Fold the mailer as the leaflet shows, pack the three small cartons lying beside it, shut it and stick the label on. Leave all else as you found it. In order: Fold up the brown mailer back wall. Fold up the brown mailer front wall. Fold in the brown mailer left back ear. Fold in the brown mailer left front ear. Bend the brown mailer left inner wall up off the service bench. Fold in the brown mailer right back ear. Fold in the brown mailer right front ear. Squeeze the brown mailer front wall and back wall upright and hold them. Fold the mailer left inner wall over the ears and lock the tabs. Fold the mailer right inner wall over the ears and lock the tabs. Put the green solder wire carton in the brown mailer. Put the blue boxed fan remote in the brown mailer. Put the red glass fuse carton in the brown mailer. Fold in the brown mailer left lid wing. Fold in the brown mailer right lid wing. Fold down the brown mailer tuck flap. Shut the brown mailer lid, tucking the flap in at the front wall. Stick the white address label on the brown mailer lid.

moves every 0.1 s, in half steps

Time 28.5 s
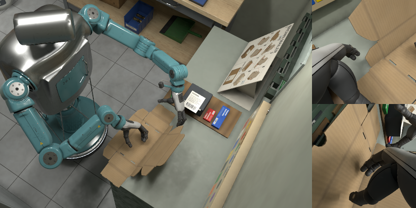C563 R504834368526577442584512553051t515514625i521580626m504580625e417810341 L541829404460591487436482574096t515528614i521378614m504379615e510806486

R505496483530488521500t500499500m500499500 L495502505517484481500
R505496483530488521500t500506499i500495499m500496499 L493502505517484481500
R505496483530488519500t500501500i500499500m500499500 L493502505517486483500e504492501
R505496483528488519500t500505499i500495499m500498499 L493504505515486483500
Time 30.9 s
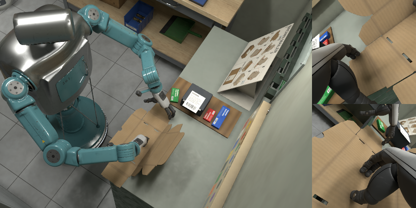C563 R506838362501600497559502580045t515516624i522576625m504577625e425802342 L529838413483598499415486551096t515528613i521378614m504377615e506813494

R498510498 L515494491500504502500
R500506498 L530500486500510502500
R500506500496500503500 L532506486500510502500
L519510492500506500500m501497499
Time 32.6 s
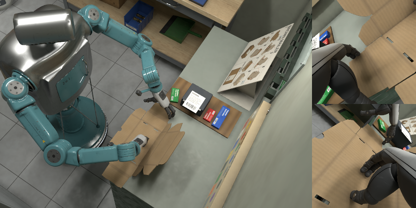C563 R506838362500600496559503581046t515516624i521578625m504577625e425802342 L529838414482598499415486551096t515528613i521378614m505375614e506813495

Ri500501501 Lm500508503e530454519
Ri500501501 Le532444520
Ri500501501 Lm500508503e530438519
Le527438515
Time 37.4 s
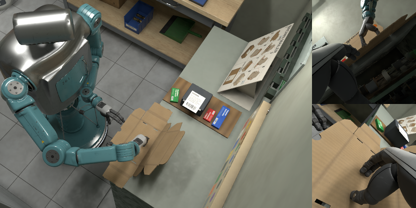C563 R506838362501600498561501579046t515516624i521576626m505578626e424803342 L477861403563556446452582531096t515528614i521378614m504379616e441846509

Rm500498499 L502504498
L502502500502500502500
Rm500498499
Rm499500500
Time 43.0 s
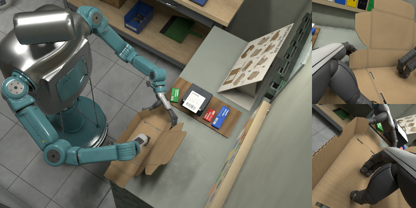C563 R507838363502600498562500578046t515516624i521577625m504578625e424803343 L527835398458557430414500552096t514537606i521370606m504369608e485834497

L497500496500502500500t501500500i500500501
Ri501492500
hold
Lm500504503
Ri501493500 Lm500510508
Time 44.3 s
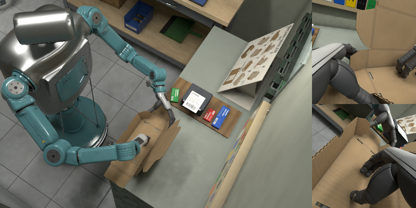C563 R507838363502600498562500578046t515516624i521577625m504578625e424803343 L527835397457557430415501552096t515514619i521385615m504390619e485834497

Lt500484506i500514506m500509503
Ri501494500 Lt500488504i500511504
Lt500489503i500510504m500505503
Lt502481501i500512505m500508504
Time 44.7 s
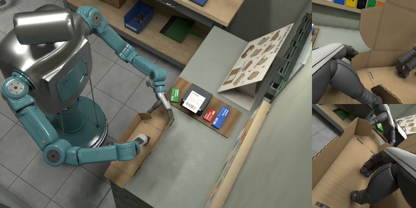C563 R507838363502600498562500578046t515516624i521577625m504578625e424803343 L527835397457557430415501552090t514501625i521395619m504397622e485834497

Lt502480500i500514505m500510504
Lt502477499i500518506m500514503
Lt502471496i500533503m500527498
Ri502494500 Lt502471494i500531501m500526497
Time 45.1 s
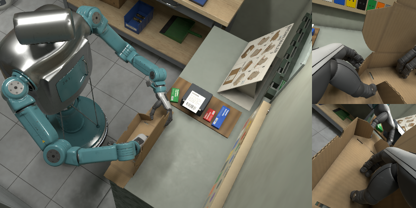C563 R507838363502600498562500578046t515516624i521577625m504578625e424803343 L527835397458557430415501552039t516472623i521417626m504419624e485834497

Lt502477493i500528497m500523496
Lt501487495i500519496m500516499
Ri501495500 Lt498521504i501497501m500497503
Li501490502
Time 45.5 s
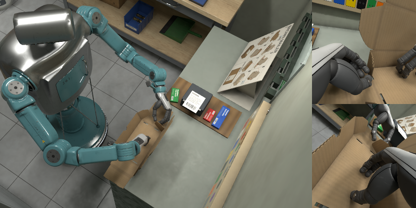C563 R507838363502600498562500578046t515516624i522576625m504578625e424803343 L527835397457557430415500552016t516465621i521434624m504433624e485834497

Lt498522505i501486503
Ri500496500 Lt499508501i501491501
R502502498500500500500
Lm500499500
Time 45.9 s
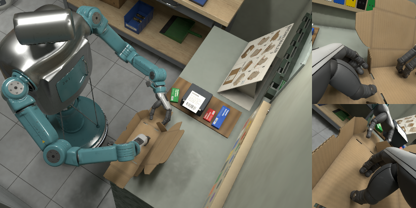C563 R507838363503600499562499578044t515516624i522574625m504578625e424803343 L527835397457557430415500552040t515480624i522422626m504427625e485834497

Ri500498500
Ri500503500 Li499502500
Ri499504500 Li499504500
R498504500i499505500
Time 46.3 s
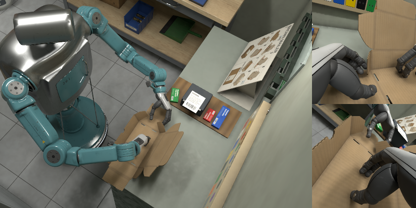C563 R507838363502600498562500578044t515517624i521575625m504578625e424803343 L527835397457557430415500552039t515480624i521424626m504427625e485834497

R494514499494500503500i499505500 L498500500i500504500
R491522496493500503500 L498498502i500503500
R491524496i500504501 Li500503499
hold
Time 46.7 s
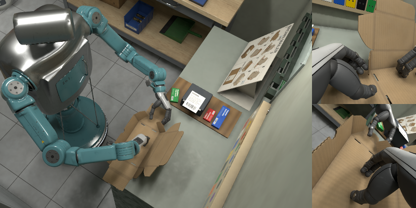C563 R506838362503600496562501578046t515517624i520577625m504578625e424803342 L527834398457557430415500552038t515480624i521427625m504427625e485834498

Ri501503501m500499500
R495524497495500505500 Li500501500
Ri502502501
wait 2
R496526499
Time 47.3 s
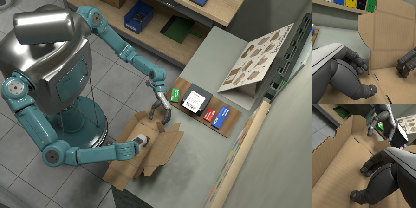C563 R507838362503600496562501578046t515517624i521578625m504577625e423803342 L527834398457557430415500552038t515480624i521428625m504427625e485834498

L500502498
Ri502502502 L495502495507500497500
L486500488519500490500i501500500
L478498478520500488500
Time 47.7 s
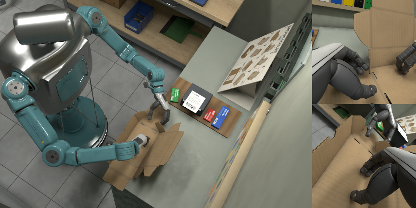C563 R507838362503600496562501578045t515517624i521577626m504577625e424803342 L525834396460564435415500552037t515480624i521428625m504426625e486834497

L473500466517500491500
L472502458511500494500
L473504452507500495500i500499500
L472506450507500495500e499496464
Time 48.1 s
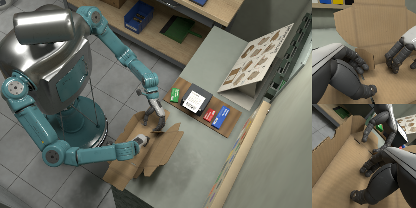C563 R507838362503600496562501578045t515517624i521577626m504577625e424803342 L519835388463571440415500552038t515480624i522428625m504426625e486833489

L470506451507500497500e509488470
Ri501503500 L479504463i500499501e511488482
hold
L513502518
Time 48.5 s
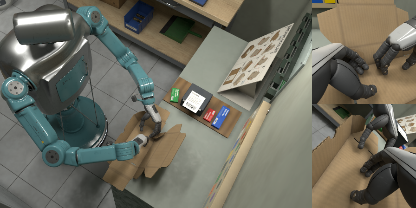C563 R507838362503600496562501578046t515517624i521577625m504577625e423803342 L516835382464573442415500552038t515480624i522426626m504427625e488831485

L535500555498500500500i500501499
L549498576496500501500
L550498580496502501500
L543496567499506494500
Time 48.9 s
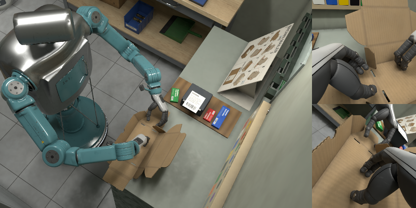C563 R507838362503600496562501578046t515517624i521577625m504577625e423803342 L525835398464572440415501553038t515480624i522427625m504427625e490831497

L534496553501510486500
L525494536502514477500
L517494523503516471500
L513492516504518469500
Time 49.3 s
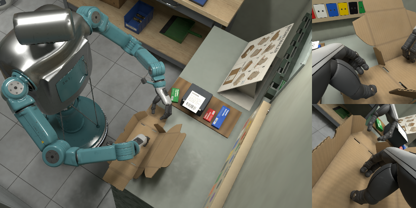C563 R507838362503600496562501578046t515517624i521577625m504577625e423803342 L529833405472579445422515561038t515480624i522427625m504427625e493828505

L511492516506518466500
L511492516506518466500
L511494516504518469500
Ri502503501 L511494516504518469500
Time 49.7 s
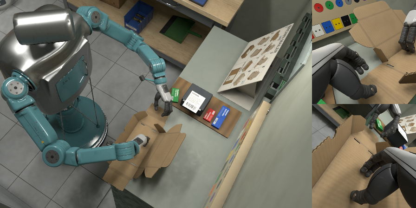C563 R507838362503600496562501578046t515517624i521577625m504577625e423803342 L532832409485586451436529571038t515480624i522427625m504427625e495825510

L511496516504518467500
L511494516504518467500
L509496517504518469500
L506498511504512477500
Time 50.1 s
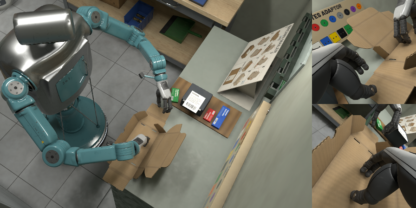C563 R507838362503600496562501578046t515517624i521577625m504577625e423803342 L534831413500589455454540579038t515480624i522427625m504427625e497822516

L505500503502506487500
hold
hold
L500500500500500500500
Ri501503501 L501500506502508487500
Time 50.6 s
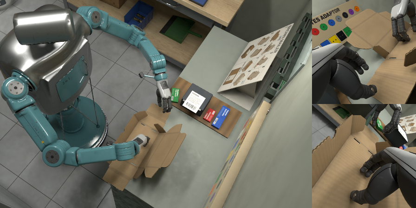C563 R507838362503600496562501578046t515517624i521577625m504577625e423803342 L534831413502589455457541580038t515480624i522427625m504427625e497821517

L500500512503514475500
L499502514504518469500
L499502514506518466500
L499502514506518466500
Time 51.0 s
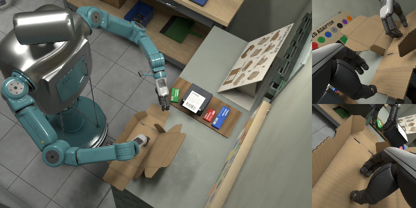C563 R507838362503600496562501578046t515517624i521577625m504577625e423803342 L534830416516589457476546585038t515480624i522427625m504427625e497819522

L499504514504518469500
L496502513504518469500
L499502514504518467500
L499504514504518467500
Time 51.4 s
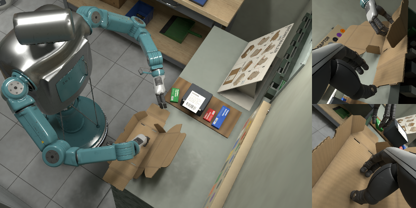C563 R507838362503600496562501578046t515517624i521577625m504577625e423803342 L534830419531585457498546589038t515480624i522427625m504427625e497816527

L497504515504518467500
L495504515506518468500
L491506518506518468500
L482510522504518467500
